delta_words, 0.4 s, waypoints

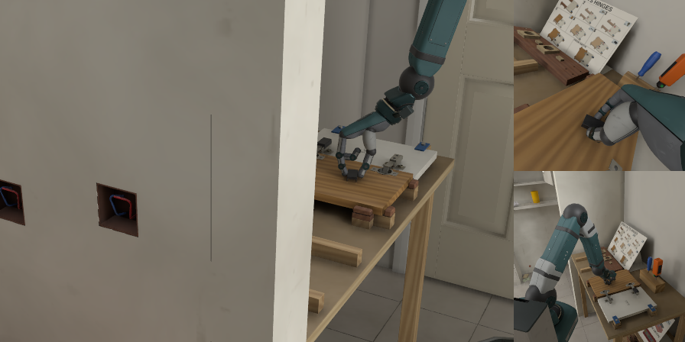R 229 760 1702, -8 95 -29, -97 0 26, 9, tips 15 29 124, 15 64 126, 6 43 74. Base. Camera 825, 1 41 91, 100 -2 0

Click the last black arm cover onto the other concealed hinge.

R right 0 tipaway 0 close 9t502522492i504479492m500500496 B500500500
